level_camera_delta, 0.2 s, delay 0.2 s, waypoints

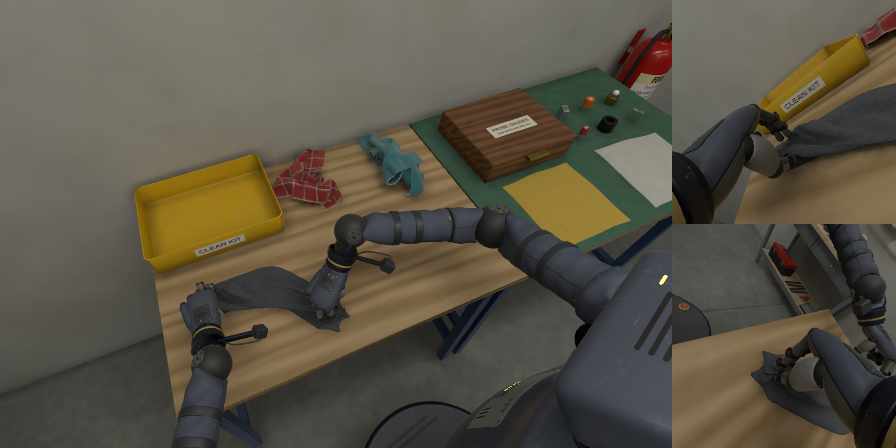R -24 851 360, -2 100 -3, -54 -3 -84, 0, tips 15 37 126, 24 48 125, 7 51 126, -10 43 56, -22 42 51. L -307 842 382, -21 87 45, 36 50 -79, 29, tips 15 -25 124, 24 -69 125, 6 -69 125, -10 -40 66, -21 -39 59. Base. Camera 875, -1 81 59, 100 1 0

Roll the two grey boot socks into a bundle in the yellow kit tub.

R500500500t502520493i497492497m499492496r500500500l500500500 L511469485500500500510t500505500i500495500m500494500r500500500l500500500 B500500500
